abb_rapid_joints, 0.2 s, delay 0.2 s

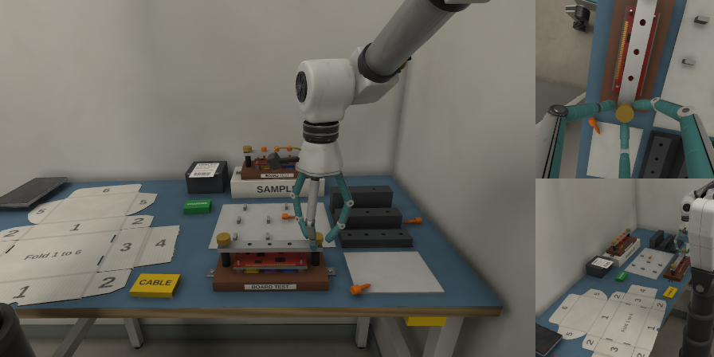R joints 35 96 -71 111 -99 55 -146, 282 -468 82, 0 0 -100, 97 -26 0, 33, tips 0 -23 200, 20 11 200, -20 12 200. Torso joints 526. Base. Camera -218 -435 435, 91 11 -41, 10 -99 -4
MoveAbsJ [34.6,96.2,-70.9,111.1,-99.3,54.8,-146.2], vmax, fine, tool0;
g_MoveTo 33.4;
Set_thumb [0.0,-23.1,199.9];
Set_index [19.7,11.1,199.5];
Set_middle [-20.5,11.7,199.9];
Set_torso [526.0];
Set_base [0.0,0.0,0.0];

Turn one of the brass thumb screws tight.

MoveAbsJ [33.8,96.2,-70.1,111.2,-99.3,54.9,-165.6], vmax, fine, tool0;
g_MoveTo 32.2;
Set_thumb [0.0,-21.1,199.9];
Set_index [18.2,10.7,199.5];
Set_middle [-18.9,10.7,199.9];
Set_base [0.0,0.1,0.0];
